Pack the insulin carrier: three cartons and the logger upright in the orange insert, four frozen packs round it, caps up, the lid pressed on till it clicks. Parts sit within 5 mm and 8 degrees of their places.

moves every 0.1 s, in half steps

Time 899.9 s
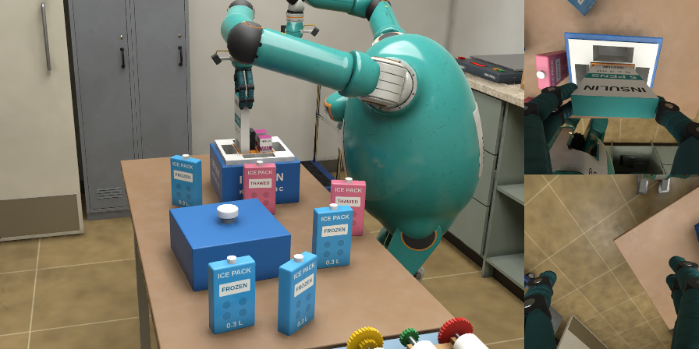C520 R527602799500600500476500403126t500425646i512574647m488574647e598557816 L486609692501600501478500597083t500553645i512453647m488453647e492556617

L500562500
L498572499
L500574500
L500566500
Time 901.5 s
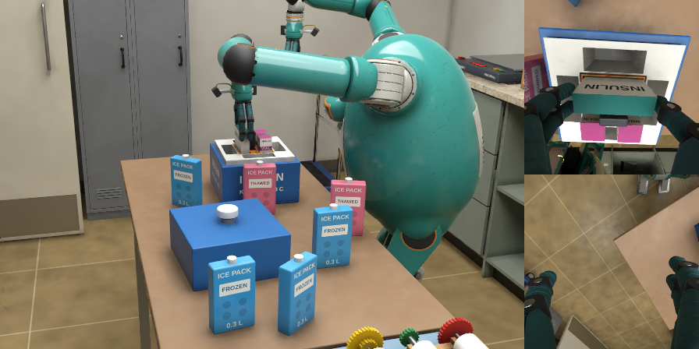C520 R527602799500600500476500403126t500425646i512574647m488574647e598558817 L486630692501600501478500598088t500556645i512451647m488451647e489568616

L501450466500490500500t500514500i500484500m500484500
L500458432499480502500t500511500i500485500m500485500
L500476409499474502500t500506500e525476413
L500492399500470500500
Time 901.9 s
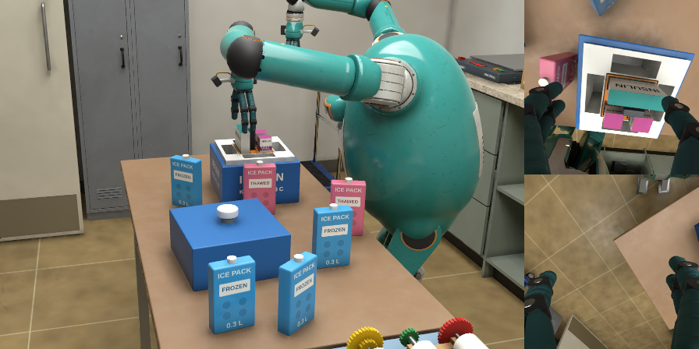C520 R527602799500600500476500403126t500425646i512574647m488574647e598557816 L486620679500600501465499594116t500569646i512435647m488435647e493562603

L502504397498470499500t500499500
L502508397498470499500
L500508396500470500500
L500508396500470500500
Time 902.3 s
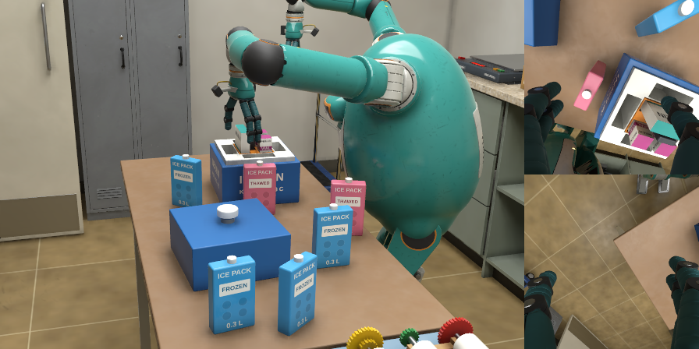C520 R527602799500600500476500403126t500425646i512574647m488574647e598557816 L486620659500600501447499585116t500568645i512434647m488434647e503561582

L503508396498470499500
L502508397498470499500
L500508399498470499500
L502508397498470499500
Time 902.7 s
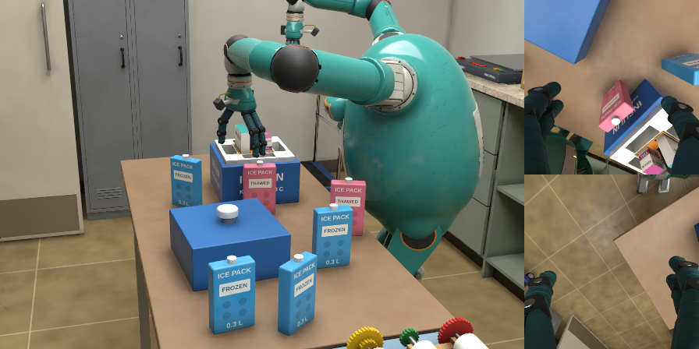C520 R527602799500600500476500403126t500425646i512574647m488574647e598557816 L486623633500600501427499568116t500568645i512434647m488434647e518561564

L500508396500470500500
L500508396500470500500
L500508396500470500500
L499508398499470502500
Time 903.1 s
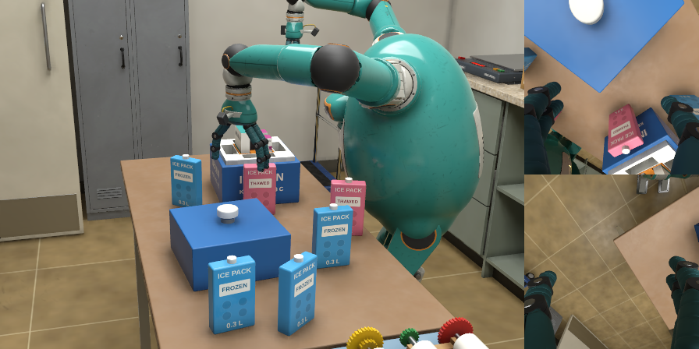C520 R527602799500600500476500403126t500425646i512574647m488574647e598557816 L486624613500600501415499552116t500568645i512434647m488434647e536558554

L500508399497470500500
L502508397498470499500
L500508396500470500500
L499508398500470500500e551494489
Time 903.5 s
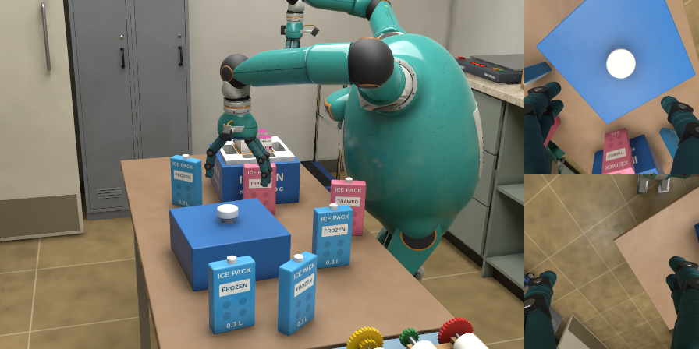C520 R527602799500600500476500403126t500425646i512574647m488574647e598557816 L486626587500600501404500529116t500568645i512434647m488434647e551554550

L499508398500468500500
L499508398499470502500
L500508396497470500500
L500508396500470500500
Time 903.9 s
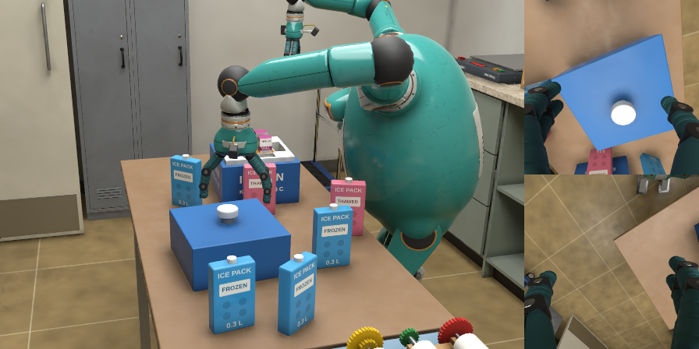C520 R527602799500600500476500403126t500425646i512574647m488574647e598558816 L486628564500600500400500506116t500568645i512434647m488434647e558553549

L500508396500470500500
L500508396497470500500
L499508398499470502500
L499510398500470500500
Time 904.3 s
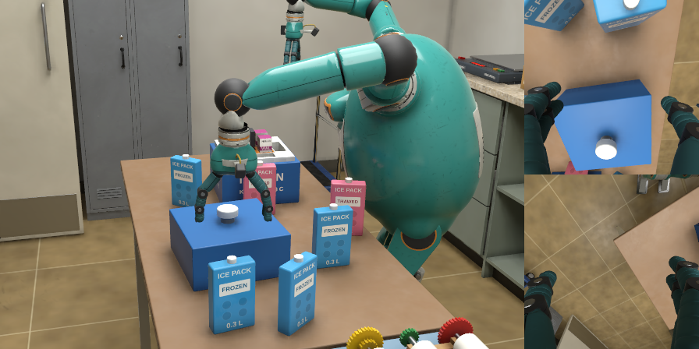C520 R527602799500600500476500403126t500425646i512574647m488574647e598558816 L486630541500600500402500483116t500568645i512434647m488434647e559553549

L499508398500470500500
L499510403497472500500
L501514424497478500500
L501518450499486502500
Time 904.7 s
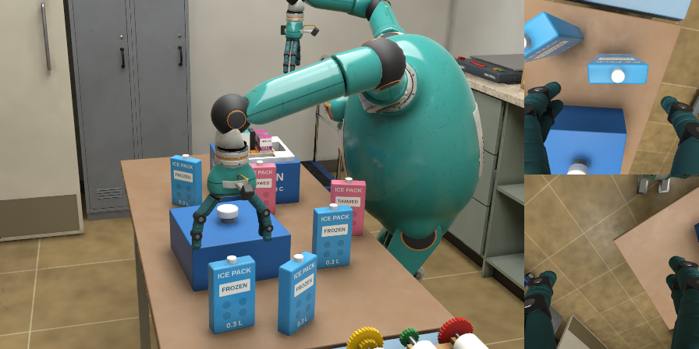C520 R527602799500600500476500403126t500425646i512574647m488574647e598558816 L487632521500600500407500463116t500568645i512434647m488434647e554555549

L500514477499492502500
L499506494
L500502500
hold
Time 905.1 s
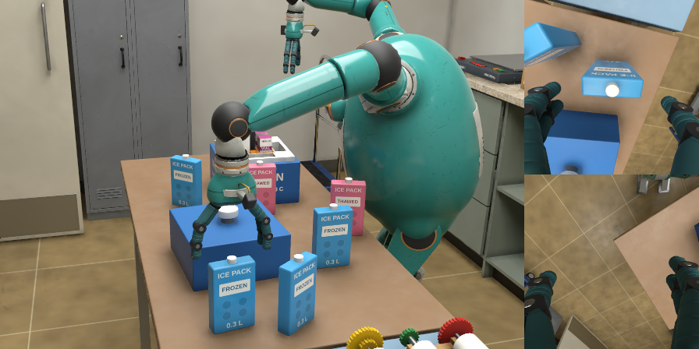C520 R527602799500600500476500403126t500425646i512574647m488574647e598558816 L487634517499600500409499460116t500568645i512434647m488434647e553556549

hold
hold
L501520496500502497500t500491500i500507499m500507499
L503540492t500487500i500511499m500511499
L502546494498502499500i500511500m500511500
